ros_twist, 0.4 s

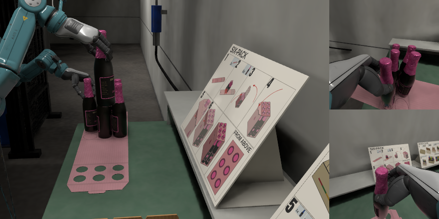R 577 -203 382, 43 49 -75, 75 -66 0, 34, tips 15 21 124, 21 68 125, 4 71 125. L 490 151 158, 37 -55 -74, -83 -56 1, 33, tips 15 -23 124, 21 -70 125, 4 -73 125. Base. Camera 637 -1150 540, 12 94 -33, 99 -13 2

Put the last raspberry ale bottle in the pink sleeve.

right_twist: {linear: {x: 0.000, y: 0.000, z: 0.000}, angular: {x: 0.00, y: 0.00, z: 0.00}}
right_gripper: {position: 0.019}
right_thumb: {thumb_x: 0.000, thumb_y: 0.000, thumb_z: 0.000}
right_index: {index_x: 0.000, index_y: 0.000, index_z: 0.000}
right_middle: {middle_x: 0.000, middle_y: 0.000, middle_z: 0.000}
left_twist: {linear: {x: 0.001, y: -0.002, z: -0.013}, angular: {x: 0.00, y: 0.00, z: 0.00}}
left_gripper: {position: 0.035}
left_thumb: {thumb_x: -0.011, thumb_y: 0.075, thumb_z: 0.024}
left_index: {index_x: 0.003, index_y: -0.049, index_z: 0.014}
left_middle: {middle_x: 0.001, middle_y: -0.025, middle_z: 0.007}
cmd_vel: {linear: {x: 0.000, y: 0.000}, angular: {z: 0.000}}
